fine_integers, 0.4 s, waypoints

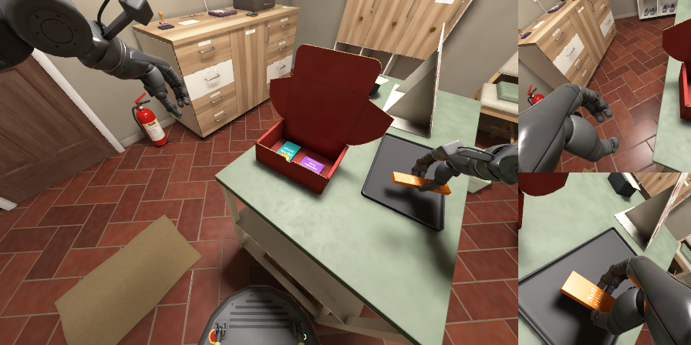R 439 -431 68, 0 0 -100, 96 -29 0, 29, tips 15 24 124, 24 67 125, 6 68 125, -10 42 57, -22 41 51. L 548 192 219, 1 -26 -97, -100 -1 -1, 31, tips 15 -23 125, 24 -70 125, 6 -70 126, -10 -41 66, -21 -39 59. Base. Head 0 41. Camera 167 -1 443, 62 0 -78, 1 -100 0
43877,-43140,6828,-25208,-18704,45,2896,1475,2356,12441,2387,6749,12543,634,6756,12529,-1018,4178,5652,-2157,4130,5141,54838,19205,21888,20892,-20760,2839,3137,1525,-2320,12480,2412,-6959,12531,588,-6954,12564,-952,-4064,6615,-2121,-3938,5931,0,0,0,52,7158

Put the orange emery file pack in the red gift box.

43820,-34323,10647,-26014,-17604,-6,1420,1586,3906,12040,2305,6022,12381,555,6119,12273,-1044,4185,5645,-2138,4196,5067,54775,19273,21921,20886,-20753,2849,3183,1545,-2346,12477,2417,-6976,12535,589,-6971,12570,-953,-4064,6626,-2109,-3940,5967,7,-1,4,32,7169
